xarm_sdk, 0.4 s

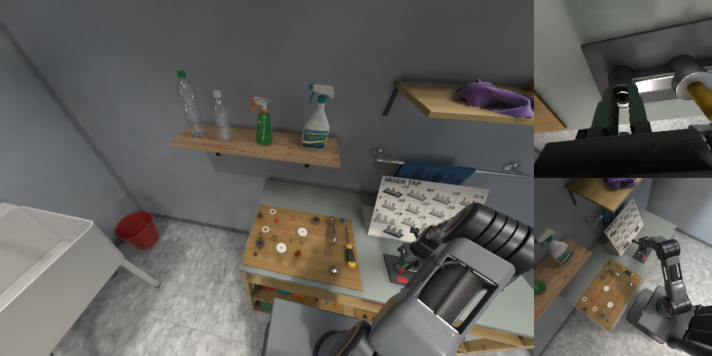R 431 -300 69, 0 0 -100, 0 -100 0, 16. Base. Camera 21 184 808, 72 16 -68, 21 -98 0
arm.set_servo_cartesian([431.3, -300.0, 69.1, 180.0, 0.3, 0.3])
arm.set_gripper_position(145)
base.move(0.0, 0.0, 0.0)

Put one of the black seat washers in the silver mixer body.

arm.set_servo_cartesian([431.4, -300.2, 69.0, 180.4, 0.4, 0.3])
arm.set_gripper_position(281)
